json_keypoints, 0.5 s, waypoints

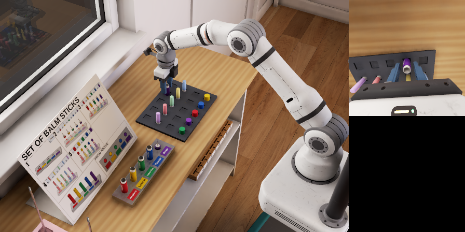R 715 12 843, -1 0 -100, 16 -99 0, 36. Camera -202 1101 2148, 44 -54 -72, -78 -63 0
{"arm": {"points": [716.2, 12.1, 963.3, 710.1, 39.1, 843.3, 719.1, -16.0, 843.4]}}

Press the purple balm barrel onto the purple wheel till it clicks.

{"arm": {"points": [716.5, 12.0, 963.0, 713.2, 21.4, 843.0, 716.5, 1.7, 843.0]}}
